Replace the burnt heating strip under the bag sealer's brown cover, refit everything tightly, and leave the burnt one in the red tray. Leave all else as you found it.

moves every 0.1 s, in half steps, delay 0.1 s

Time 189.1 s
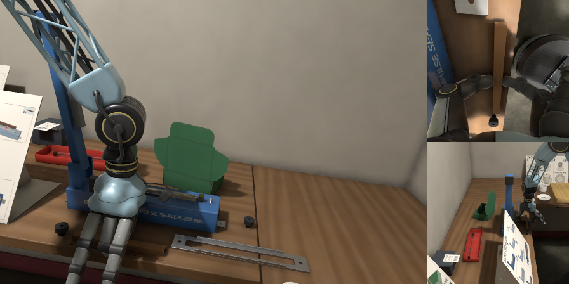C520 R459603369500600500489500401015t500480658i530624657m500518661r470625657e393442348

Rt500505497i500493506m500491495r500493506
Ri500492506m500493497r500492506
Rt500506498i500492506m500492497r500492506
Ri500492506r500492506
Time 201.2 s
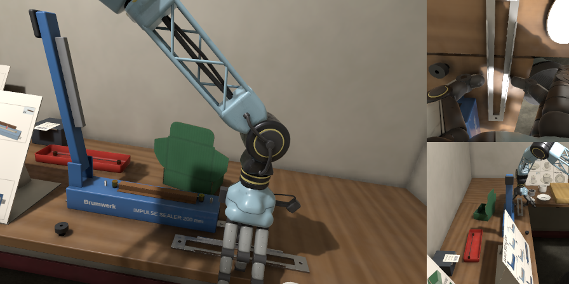C520 R524603373500600500489500401051t500462660i530622659m500536662r470622659e436462358

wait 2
Rm500499500
Rt500501500
R502498499t500502498i500503498m500498498r500502498
Rt500501500m500498500
R502496499t500504499i500499500m500494499r500500499
Rt500506498i500494505m500490497r500497502
Rt500502499i500501499m500499499r500504496
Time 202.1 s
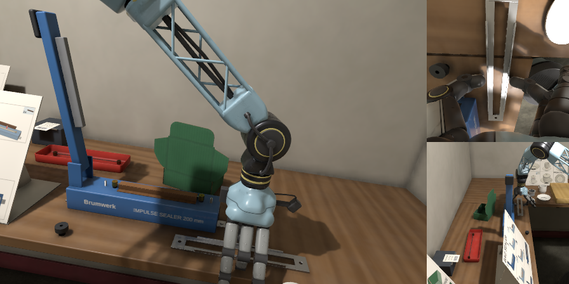C520 R524603373500600500489500401045t500464659i530622659m500532661r470620661e436462358

Rt500504499m500499499
Rm500499500r500508493
Rt500506499i500499501m500493498r500504496
Rt500504499i500495505m500494499r500501499
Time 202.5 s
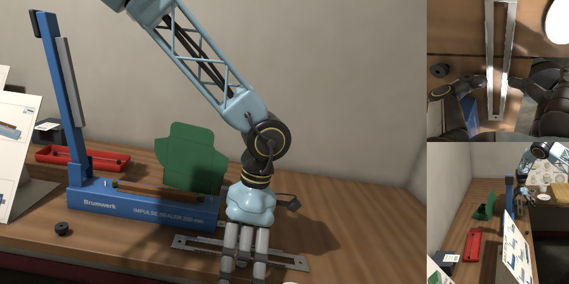C520 R524603373500600500489500401038t500468658i530624657m500529660r470620661e436462358

Ri500494505
Ri500494505r500501499
Ri500497502
Ri500497502
hold
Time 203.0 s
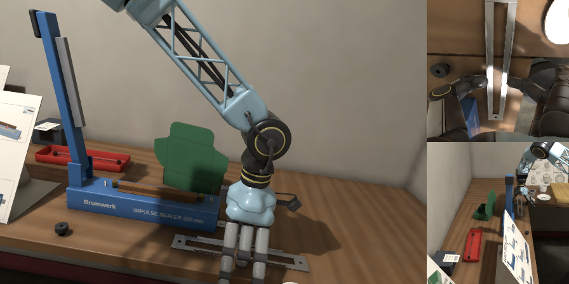C520 R524602373500600500489500401036t500468658i530616664m500528660r470616665e436462358

hold
R499492498i500498501r500503498
R497482500
R496470501t500504498i500499501m500495498
R494460502t500505499i500499501m500494498r500500499
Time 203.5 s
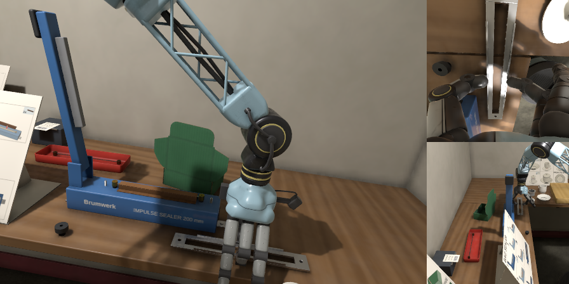C520 R524600373500600500489500401036t500469658i530613665m500528660r470618663e435460357

R488440502t500505498i500497502m500493497r500499501
R481424502t500506498i500496503m500492497r500497503
R462416510i500495503m500491496r500493505
R444424520t500507497i500495503m500490496r500496503
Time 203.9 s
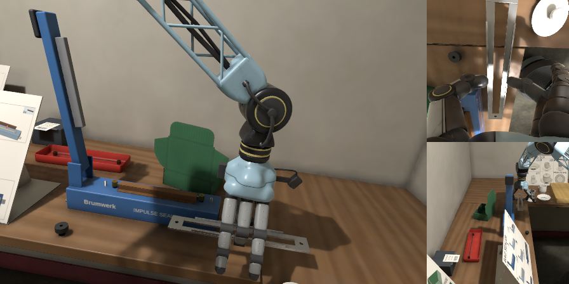C520 R521587373500600500489500401036t500469658i530611667m500528660r470616664e430453353

R421452530i500495503m500489496r500496503e422468489
R408480539t500508497i500496503m500488495r500496503e419482499
R398498546i500495503e422488499
R399502543t500509496i500495503m500487494
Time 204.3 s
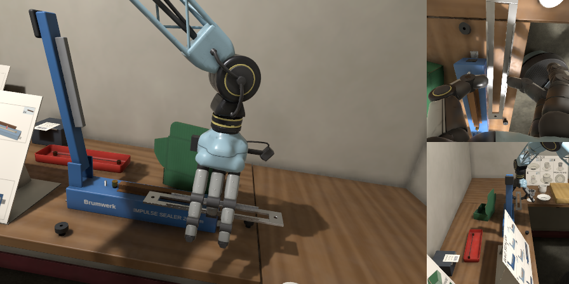C520 R504579380500600501489501401035t500469658i530606671m500528660r470610669e415446350

R408504539
R420502534t500510496i500495502m500485494r500498501
R442500527
R460500517500498500500i500495502m500484493r500497502
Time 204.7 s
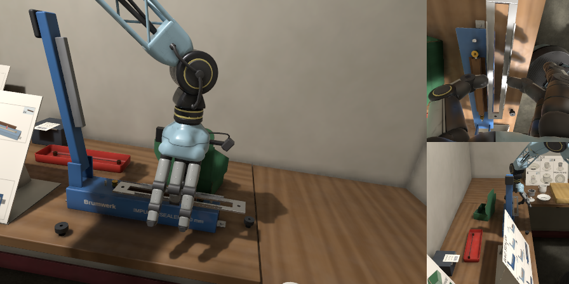C520 R485579388500600500488500401035t500469658i530600674m500528660r470608670e402443349

R481500508i500497502r500496502
R493500503
hold
Ri500498501r500496502
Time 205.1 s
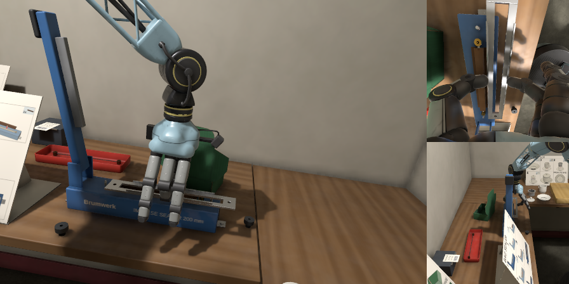C520 R482579390500600500489500401035t500469659i530596676m500528661r470603673e398443349

hold
Rr500495502
hold
Rr500497501
Rr500497501
hold
R498498501
R492500509
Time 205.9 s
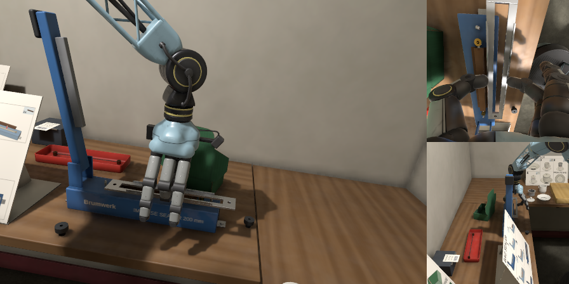C520 R482579390500600500489500401035t500469659i530595676m500528661r470596676e398443349

R485500520499500498500
R475502530
R471500534500500497500
R469500535500500497500
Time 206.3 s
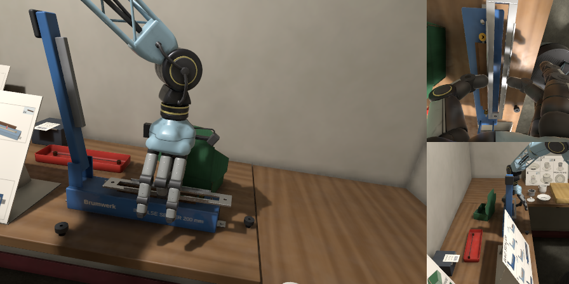C520 R479580393501600500489500401035t500469659i530595676m500528661r470595676e395444350

R471502534500500497500
R479504528
R487504519
R493506508
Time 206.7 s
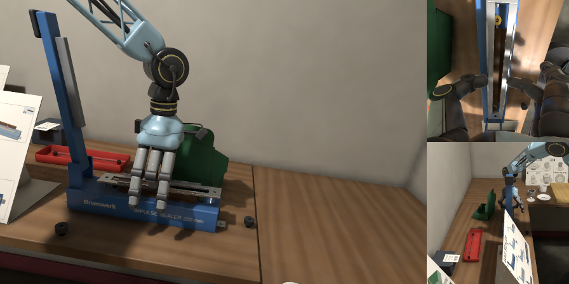C520 R473580400502600500489500401035t500469659i530595676m500528661r470595676e390446351

R497510503
hold
R502502499
hold
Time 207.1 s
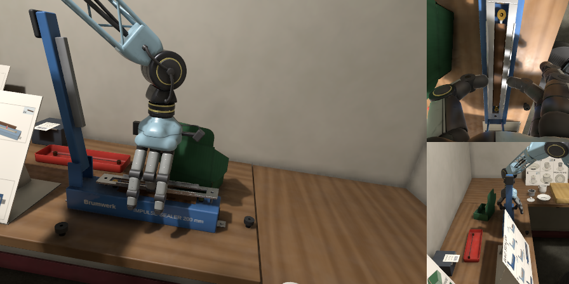C520 R472582401502600500489500401035t500469659i530595676m500528661r470595676e390447352

hold
hold
R500502500
R500506500
R500508500
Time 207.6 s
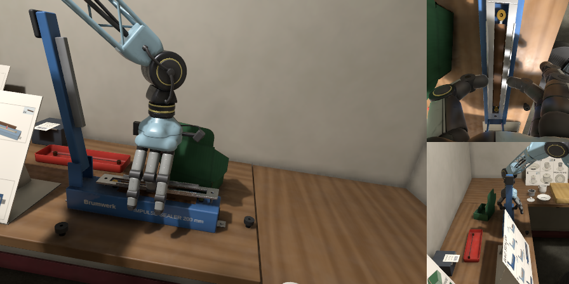C520 R472582401502600500489500401035t500469659i530595676m500528660r470595676e390447352

R500508500
R500508500
R500508500
R499508498
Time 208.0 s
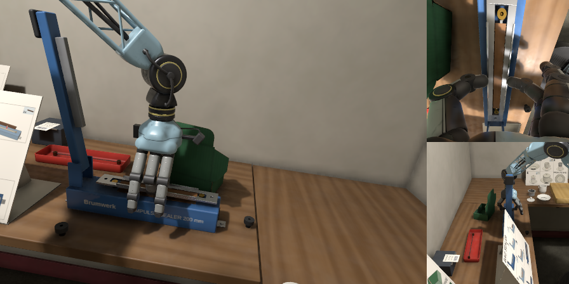C520 R472584401502600500489500401035t500469659i530595676m500528660r470595676e391448352

R499508498
R500508500
R500508500
R500508500
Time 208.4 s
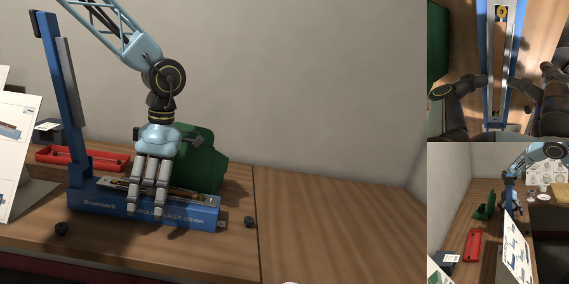C520 R472586401502600500489500401035t500469659i530595676m500528660r470595676e391449353

R500508500
hold
R500500500
hold
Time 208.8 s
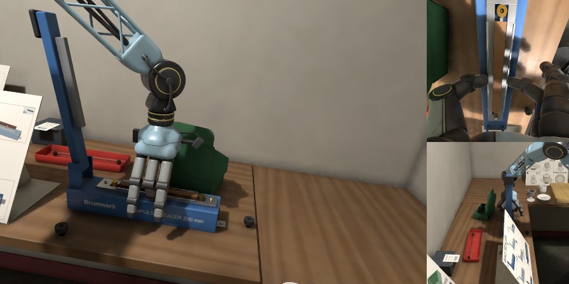C520 R472586401502600500489500401035t500469658i530595676m500528660r470595676e391449353

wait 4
Rt500507497m500490496
Rt500502499m500497499
Rt500499500m500501500
hold
Rt500498500m500502500
Rt500498500
Rt500496500i500507497m500504500r500507497
Rt500496500i500517491m500504500r500516491
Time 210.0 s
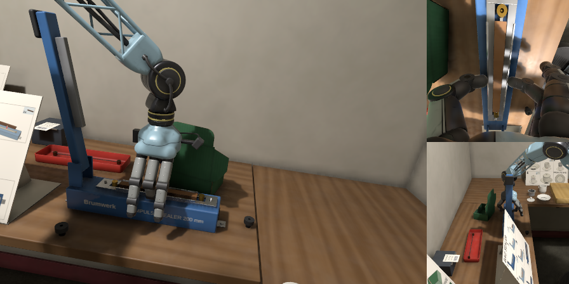C520 R472587401502600500489500401039t500468658i530595676m500530660r470595676e391449353

Ri500517490r500517491
Ri500515490r500516490
Ri500512491r500514490
Ri500512491r500511491
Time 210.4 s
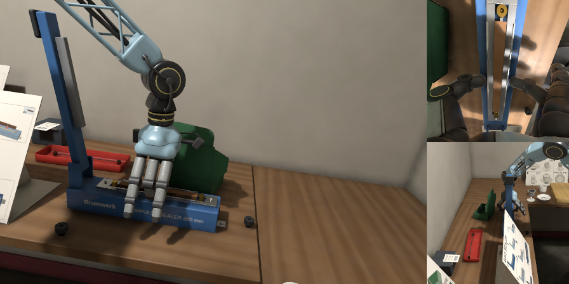C520 R472586401502600500489500401045t500465658i530613666m500533660r470614665e391449353

R500498500i500509493r500508493
R500492500
R500486500i500502498
R500482500r500501499
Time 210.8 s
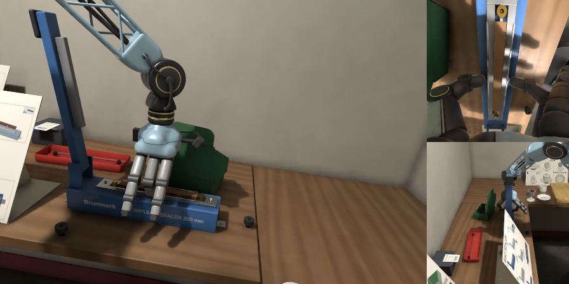C520 R472585401502600500489500401046t500464658i530624657m500533660r470624658e391449353

R502480499
R504476499499498498500i500503497
R514472499500496500500t500501500i500503497m500497500
R540474499500488500500t500503500m500496500
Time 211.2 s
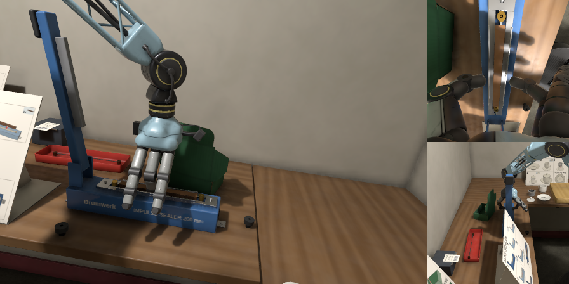C520 R472581401503600500490500400046t500464658i530622659m500533660r470624657e390447351

R570480497498478501500
R591490495500472503500t500503500i500503497
R601498495500468503500i500504496
R609500494501466502500
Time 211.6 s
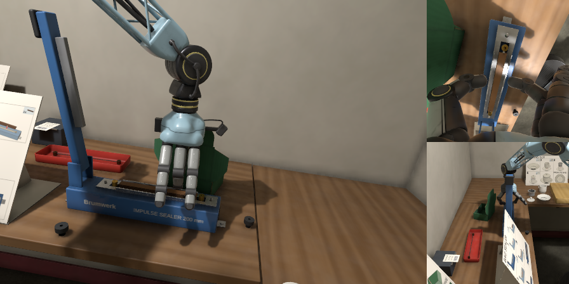C520 R487577401502600500507499400039t500467658i530621660m500529660r470624657e400446352

R608500497501466502500
R609500494501466502500i500505496e584524509
R609502494501468502500
R606504494501468502500i500503497
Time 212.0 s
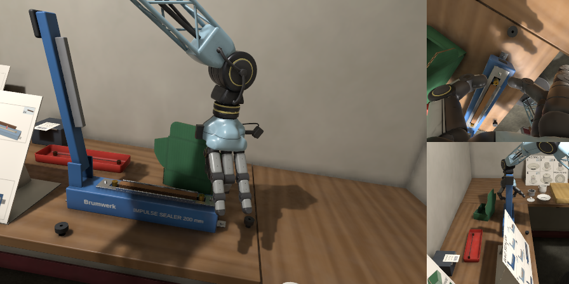C520 R510578400501600499532499405038t500468658i530623658m500529660r470624657e419450354

R599510495502470499500
R580524497502476499500
R554542500502482499500
R532556498502490499500
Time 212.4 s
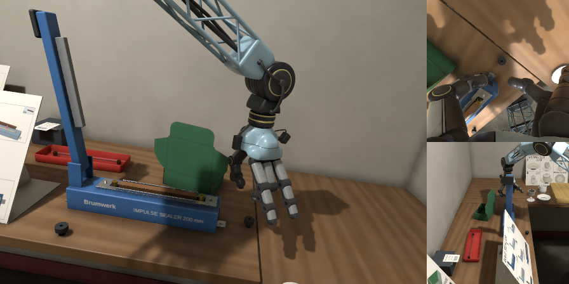C520 R529581399500600499550499413038t500468658i530625657m500529660r470624657e436457354

R514560499502496499500
R503550500
R500536500
R499516498
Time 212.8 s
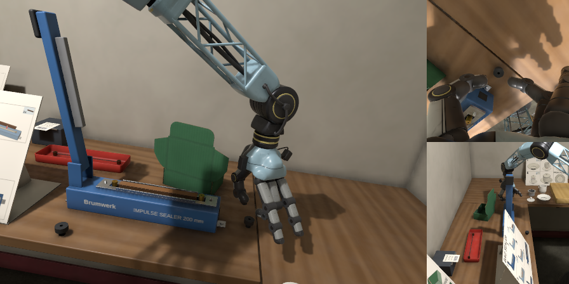C520 R532592399500600500553499415038t500468658i530625657m500529660r470624657e442464357

R499504498500500500500
hold
hold
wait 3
R502510499
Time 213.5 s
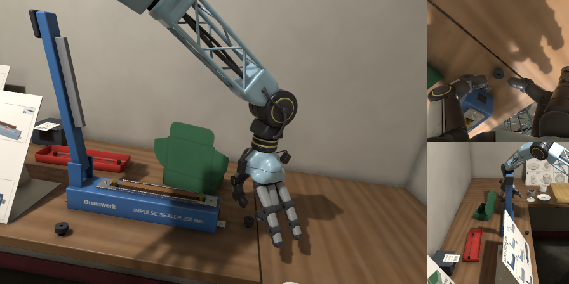C520 R532593399500600500553499415038t500468658i530625657m500529660r470624657e443465357

R500520497501500502500
R500526497
R500524497
R497522500
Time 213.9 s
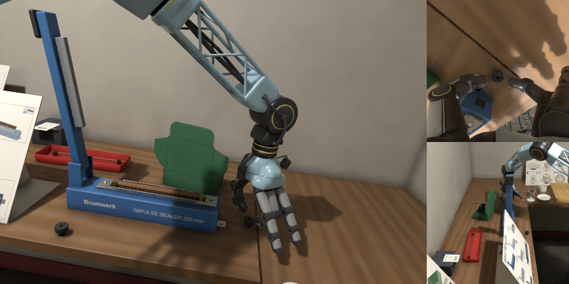C520 R532597398500600500553500415038t500468658i530625657m500529660r470624657e444466357

R497518500
R500516500
R502514499
R500510500
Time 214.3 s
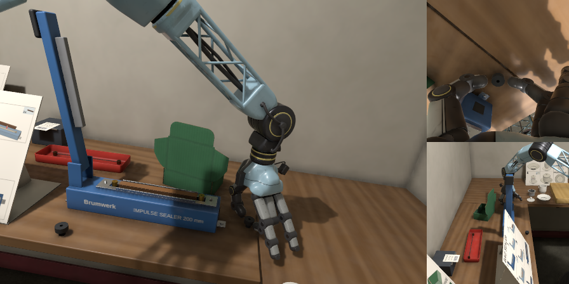C520 R532601398500600500553500415038t500468658i530625657m500529660r470624657e445468358

hold
hold
Rt500502500m500498500
Rt500506500m500494500
Rt500509500m500491500
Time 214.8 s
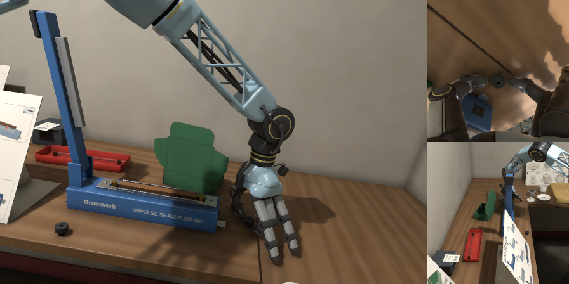C520 R532602398500600500553500415037t500468658i530625657m500528660r470624657e446469358

Rt500511500m500489500
Rt500510499m500495499
Rt500497499m500499499
Rt500498497i500497503m500494496r500498502
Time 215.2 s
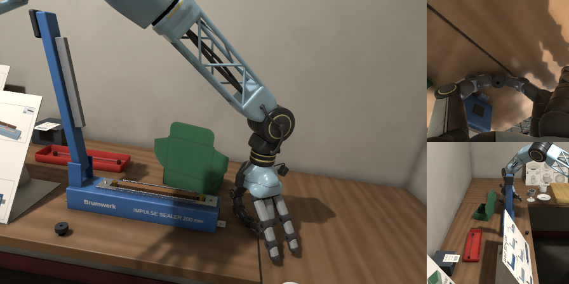C520 R532602398500600500553500415022t500477659i530625657m500522661r470624657e445469358

Rt500500497i500493506m500489494r500495505
Rt500504497i500493506m500488495r500493506
Ri500492506m500491496r500492506
Rt500508497i500492506m500490496r500492506
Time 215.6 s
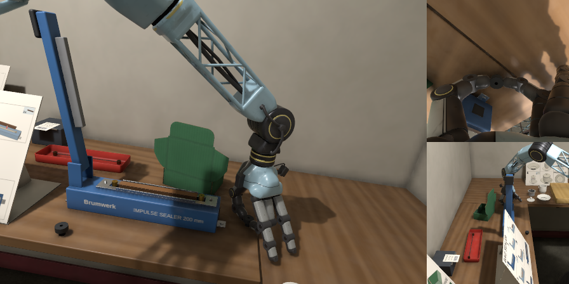C520 R532602398500600500553500415021t500474657i530619662m500518659r470619662e446469358

Ri500492506r500492506
Ri500492505r500492505
R500498500i500492505r500492505
R500490500i500492505m500489496r500492505
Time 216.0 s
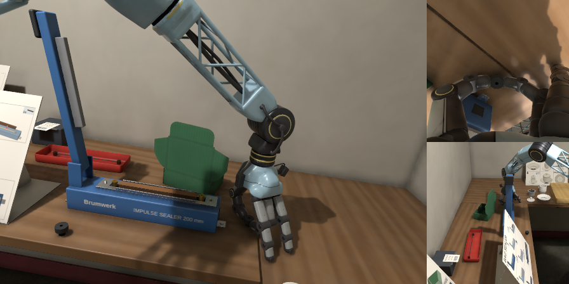C520 R532602398500600500553500415021t500475657i530610668m500519659r470610668e445469358

R500482500i500492505r500492505
R500470500i500492505r500492505
R500462500i500493504m500489495r500493504e488482494
R500446500e484476493
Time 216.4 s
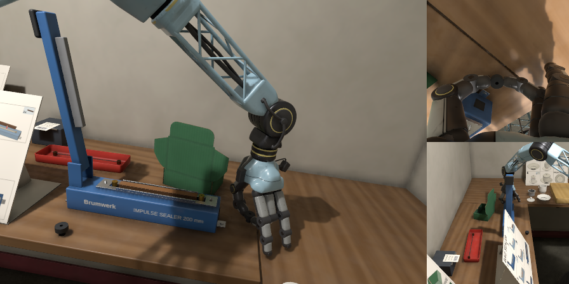C520 R532598398500600500553500415021t500475657i530601674m500519660r470601674e445467358

R496434501
R482422499
R460426499
R432450501
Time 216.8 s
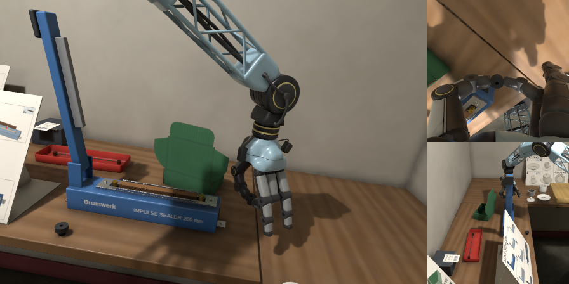C520 R529584398500600501553501415021t500475657i530598675m500519660r470598676e440460355

R415476500
R415494500
R428498499
R449500500
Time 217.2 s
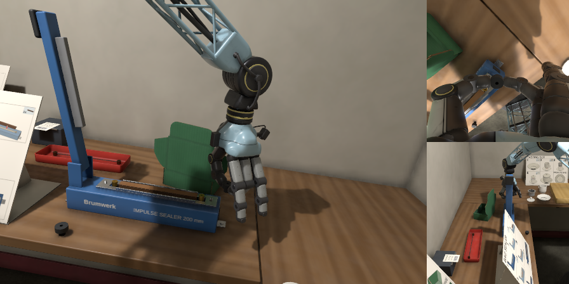C520 R513579398500600501553501415021t500475657i530598675m500519660r470598676e428450351

R463500499
R482500499
hold
hold
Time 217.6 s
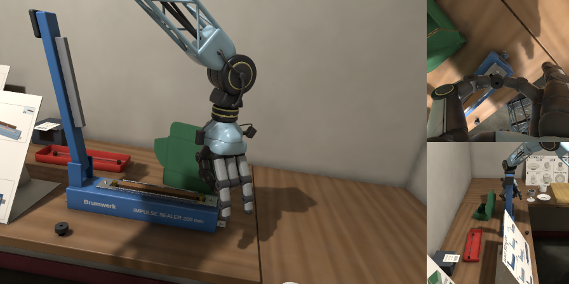C520 R506579398500600500553500415021t500475657i530598675m500519660r470598676e423447350

hold
hold
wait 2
R500506497t500506498i500499500m500488494
R500512497
